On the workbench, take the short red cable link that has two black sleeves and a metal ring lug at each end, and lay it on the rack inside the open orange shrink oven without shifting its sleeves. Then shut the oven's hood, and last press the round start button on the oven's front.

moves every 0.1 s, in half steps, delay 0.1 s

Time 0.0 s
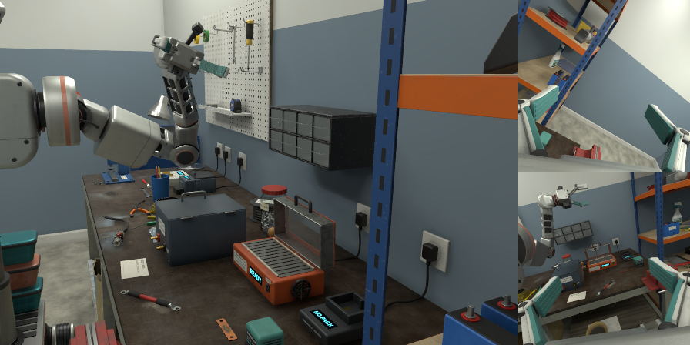C513 R320541456596507528528502404144e217604467 L464488508541507409418459460144e437558607

hold
L504502496503502501500
L509504487508504503493
L519512470517508507500
L531518451526512512494
L541530435534516514500
L547538423538520517494
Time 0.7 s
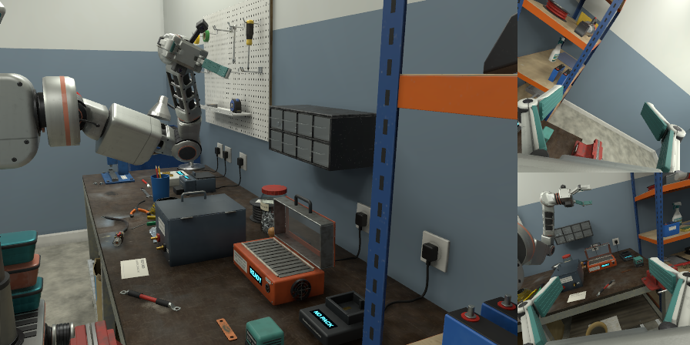C513 R320541456596507528528502404144e217604467 L467489504537515408418460460130e439552607

L547552414537522520500
L547564410536522522495
L542580405532522524500
L535592404526520525494
L526604409517518525500
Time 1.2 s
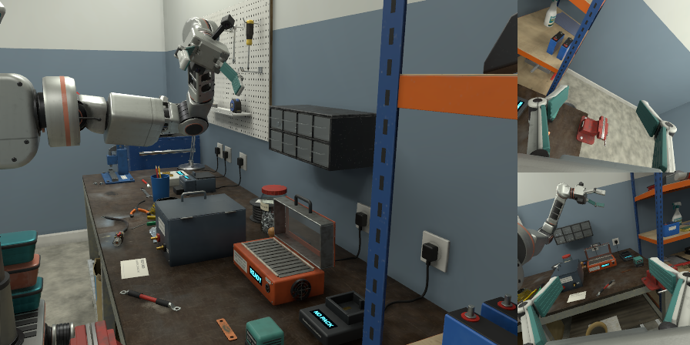C513 R320541456596507528528502404144e217604467 L476500487519542411417458463119e445529604

L516614416507514523494
L505622426500510522500
L496628433495508521495
L485632443489504519500
L478636451484502517494
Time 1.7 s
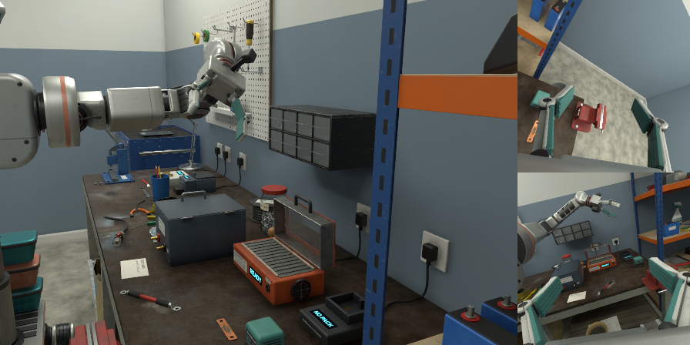C513 R320541456596507528528502404144e217604467 L479522470502550414421447468102e447518600

L470638462480498514500
L463638471479496513494
L456638479479494511500
L451636487479492508495e493542521
L451630495480490505500
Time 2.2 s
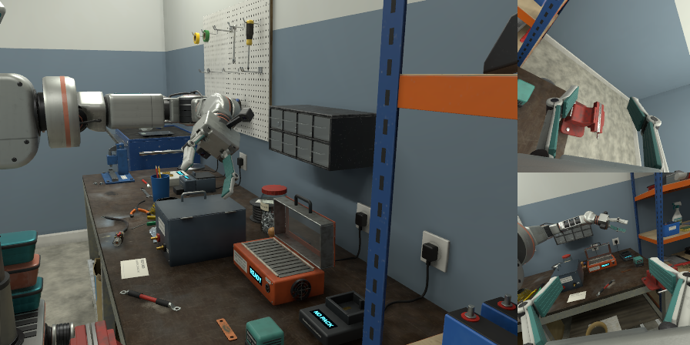C513 R320541456596507528528502404144e217604467 L473550462498540408427436474089e447526601

L453620504484488504500
L455614509487486500494
L452614515488484499500
L445620521491482496494
L441624529496482493500e495532503
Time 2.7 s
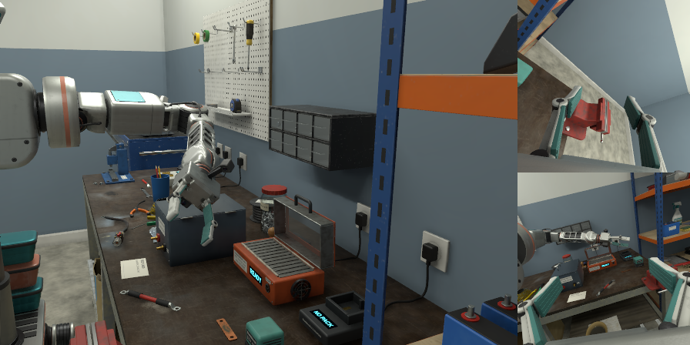C513 R320541456596507528528502404144e217604467 L464574462505529404430432476078e445533604

L438622538502480490495e496528500
L439620548511478486500
L439616557519476484494
L444610566529476481500
L449598568535476480494
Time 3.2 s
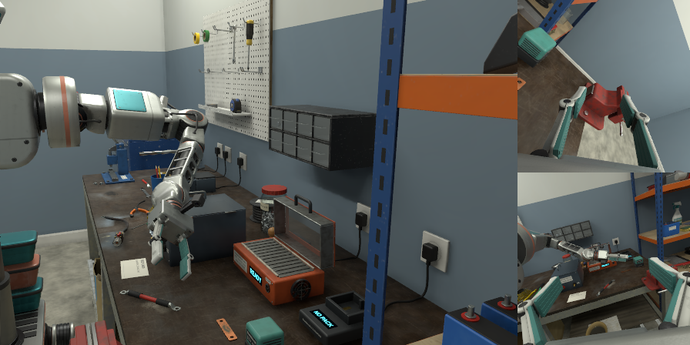C513 R320541456596507528528502404144e217604467 L452599469521529407430438465061e444540605

L455582567540478478500
L461570566543480479495
L467558563544482480500
L472548561545484482494
L475540557546484484500
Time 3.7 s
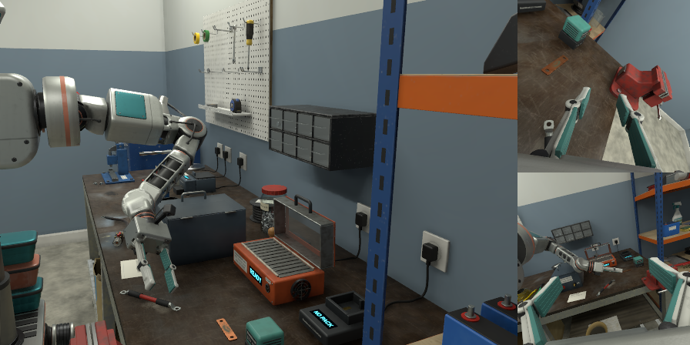C513 R320541456596507528528502404144e217604467 L443615483540547421430461441050e442546605

L478532555547484486494
L479526553547486486500
L482522549543488488500
L488516539535490489500
L492510529526492494500
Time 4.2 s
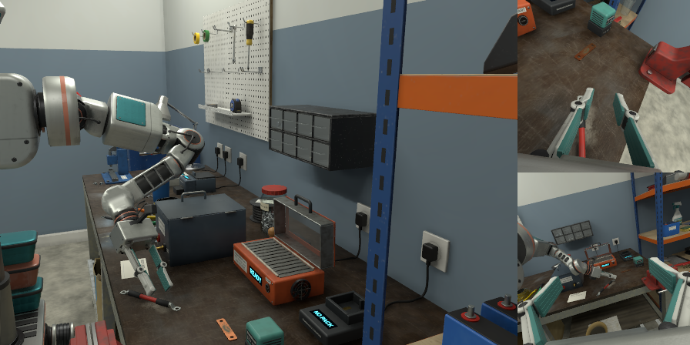C513 R320541456596507528528502404144e217604467 L438622494552564444434489426037e440556603

L495506516516496496500
hold
hold
hold
hold
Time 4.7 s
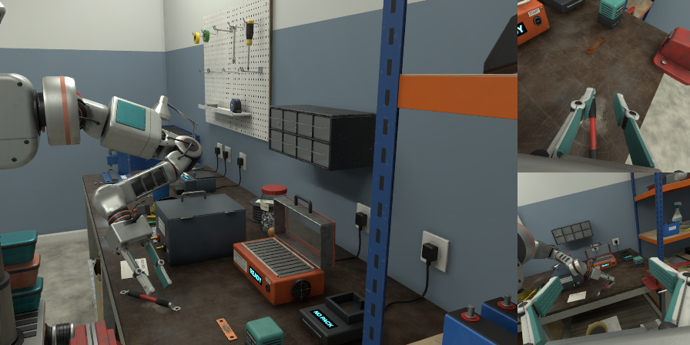C513 R320541456596507528528502404144e217604467 L437623497556568453436500423037e438561601

L496504506
L489506514
L476514528501498502500
L463520538504498503495
L461534542504500504500
L463544538504500503493
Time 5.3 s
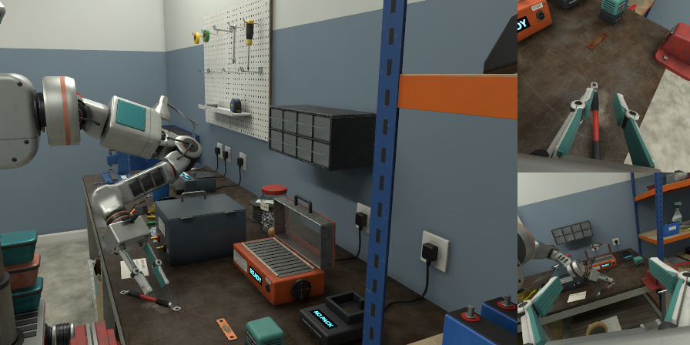C513 R320541456596507528528502404144e217604467 L434625501556569454436500423037e438561603

L475544526
L485538514501500502496
L494524505
L499516503
hold
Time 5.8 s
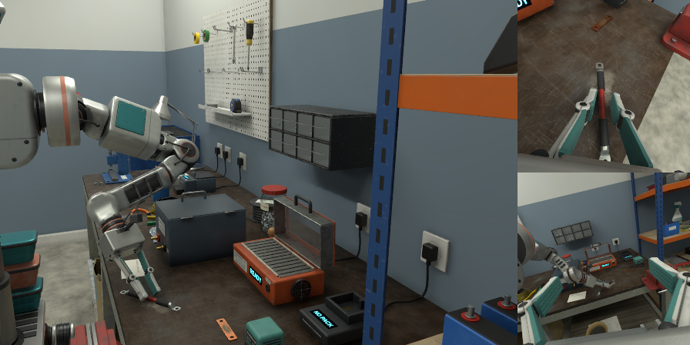C513 R320541456596507528528502404144e217604467 L429632506555570455436500423026e435564605

hold
hold
L500500500500500500474
hold
hold
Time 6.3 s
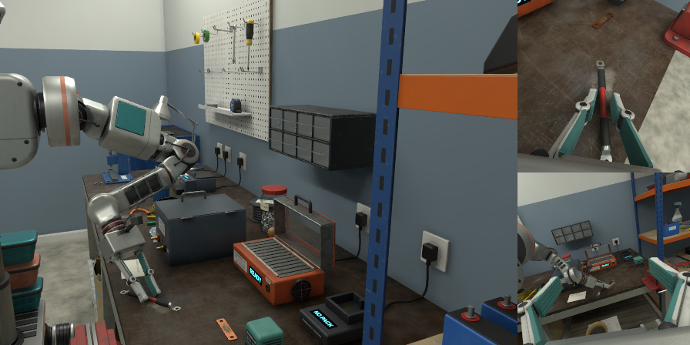C513 R320541456596507528528502404144e217604467 L429633506554571455436500423025e435564605

hold
L500498500
L500488500
L504476498
L524458495
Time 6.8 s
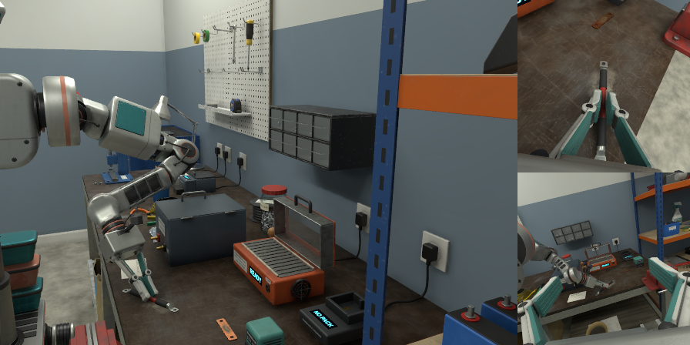C513 R320541456596507528528502404144e217604467 L429633506554571455436500423010e435564605

L547446492
L571444489
L582452490
L573464490
L556474492
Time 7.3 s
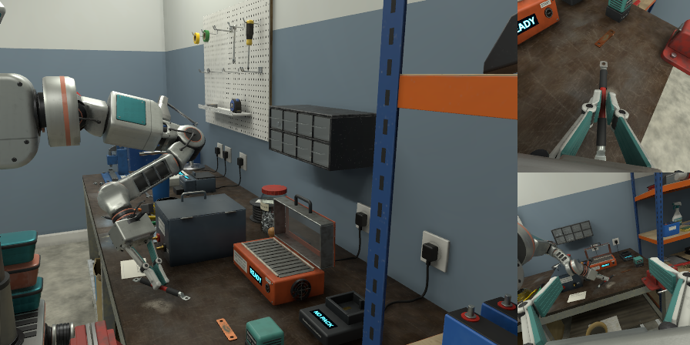C513 R320541456596507528528502404144e217604467 L438624505554571455436500423010e442550604

L533486495
hold
hold
hold
hold
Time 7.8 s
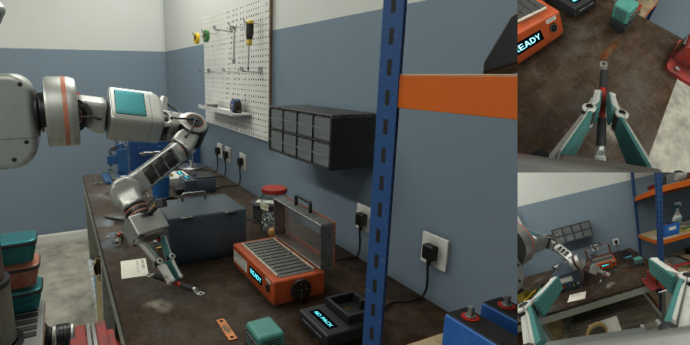C513 R320541456596507528528502404144e217604467 L445621504554571455436500423010e444542603

L509494500500502500500
L521486498500504500500
L545470496500510500500
L568454493500516500500
L592440496500522500500
L608434502500526500500
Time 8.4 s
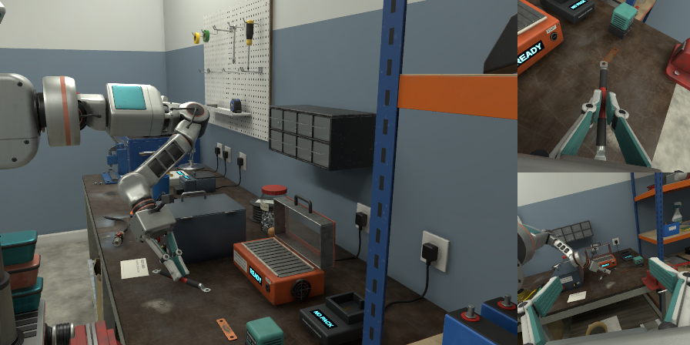C513 R320541456596507528528502404144e217604467 L451617503552571452433500426010e446530602

L617432515500528500500
L622436529500530500500
L621446549500530500500
L618456566503530501500
L609470580503528501500
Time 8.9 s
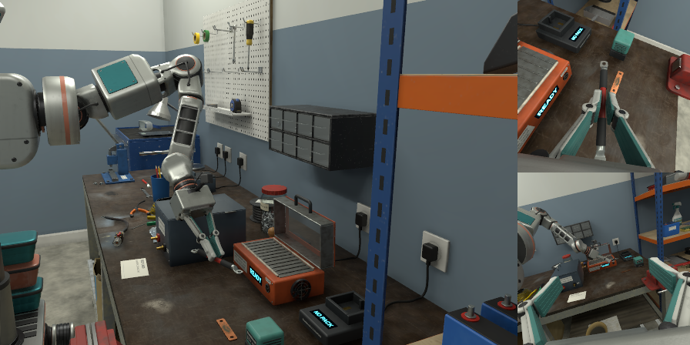C513 R320541456596507528528502404144e217604467 L475604506542570442420500440010e442495599

L599480587503526501500
L588492592502524499500
L580502594502522499500e477558579
L573516589500520500500e487562558
L571528579500516500500e497564535
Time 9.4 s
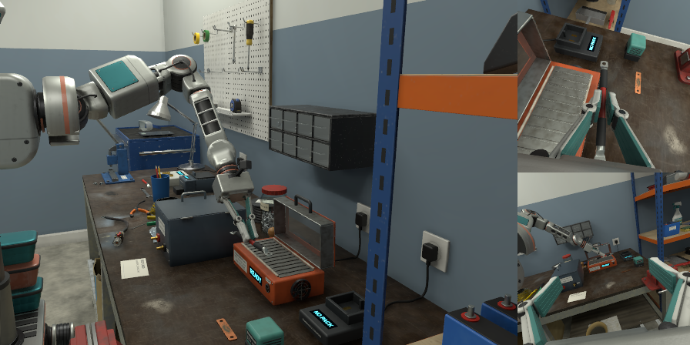C513 R320541456596507528528502404144e217604467 L495600523531571436410500456010e436498615

L561544559500512500500
L549556540500508500500
L532560524
L520554513
L510540506
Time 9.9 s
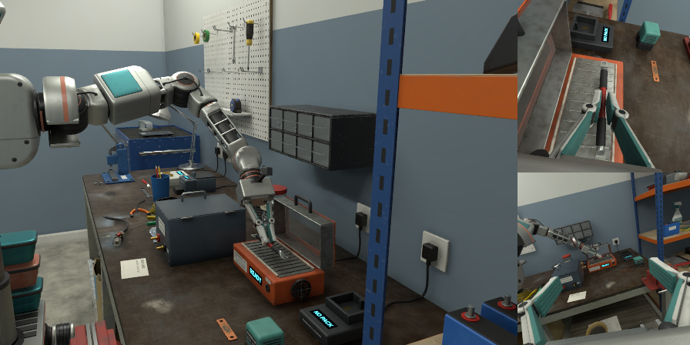C513 R320541456596507528528502404144e217604467 L507609535525571434406500465010e437511618

L504526503
L501514502
hold
hold
hold
